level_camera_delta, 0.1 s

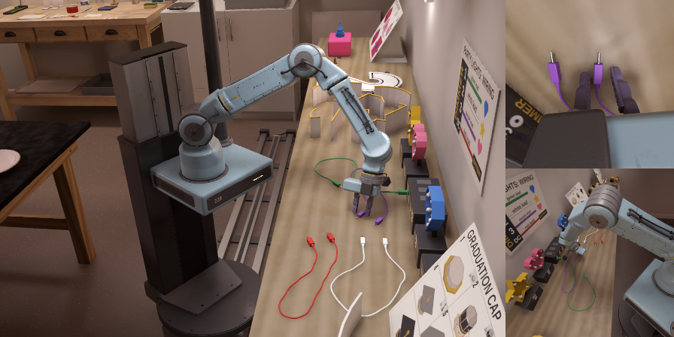R 282 873 1282, -18 94 -29, -86 -1 51, 28. Base. Camera 888, -3 48 88, 100 7 0

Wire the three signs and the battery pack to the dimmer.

R500500500500500500472 B500500500
